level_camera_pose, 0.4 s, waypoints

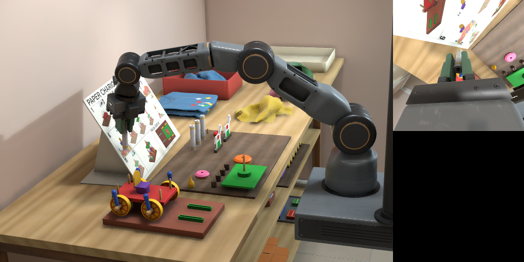R -238 625 1749, -18 95 24, 85 3 53, 15. Base. Camera 815, -2 35 94, 100 5 0
R441656687482595524585503553015 B500500500

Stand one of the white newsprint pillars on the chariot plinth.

R438657648479596519569501572012
